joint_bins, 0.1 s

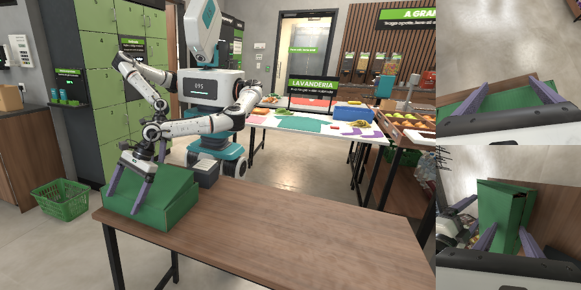R joints 114 14 -127 115 54 -45 23, 491 13 122, 52 28 -81, -83 -6 -56, 62. L joints 78 13 -85 57 68 -59 -132, 695 52 78, 44 -19 -88, -3 -98 20, 114. Torso joints 406. Base. Camera 1123 663 558, -81 -46 -36, -50 87 2

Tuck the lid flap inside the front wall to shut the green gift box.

127 128 128 128 128 128 128 123 128 128 128 128 128 128 128 228 128 128 128 128
